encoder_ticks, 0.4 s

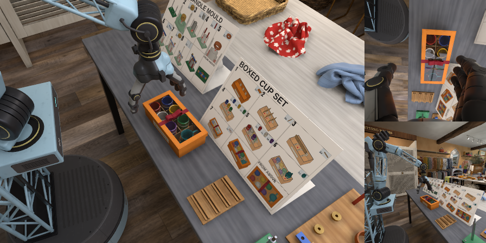R joints 26 3 14 119 0 57 -27, 538 -101 188, 2 1 -100, 97 26 2, 145, tips 0 -85 176, 30 83 178, 0 83 178, -30 83 178. Torso joints 336. Base. Camera 415 -714 863, 20 57 -80, 94 -33 0
2342,2085,2207,3399,2047,2698,1743,145,0,-85,176,30,83,178,0,83,178,-30,83,178,336,0,0,2048

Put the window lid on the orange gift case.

2345,2024,2200,3442,2064,2721,1725,145,0,-85,176,30,83,178,0,83,178,-30,83,178,336,0,0,2048
